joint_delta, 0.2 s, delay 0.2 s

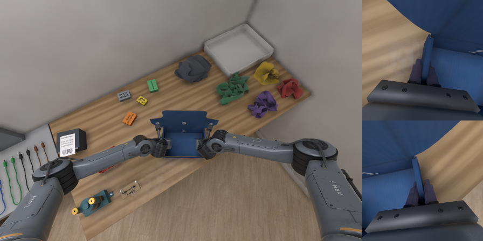R joints 51 29 -103 90 -39 -55 -45, 431 -129 35, 41 -8 -91, -5 -100 6, 15. L joints 36 29 -83 87 -28 -56 -73, 437 98 22, 40 -1 -92, -2 -100 0, 13. Torso joints 713. Base. Head 0 69. Camera 216 0 900, 36 0 -93, 0 -100 0

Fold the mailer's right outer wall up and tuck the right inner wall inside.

R493491509489481491511485 L501496482488524508490494 T499
